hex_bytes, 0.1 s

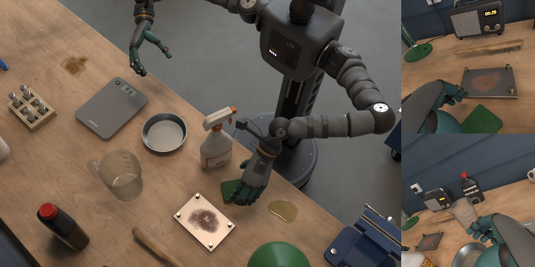R -169 1010 845, 58 47 -67, -76 2 -65, 80, tips 15 -1 124, 21 95 125, 4 94 125, -12 95 122, -28 96 107. L 80 1152 501, -33 94 9, 27 0 96, 96, tips 15 9 124, 21 -104 125, 4 -103 125, -12 -104 122, -28 -102 103. Camera 1232, -2 86 50, 100 3 0

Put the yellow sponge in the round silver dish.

79080E7168637F27E228B800800800800800800800800800800800800800800800800800800800800800000800800800800800800800800800800800800800800800
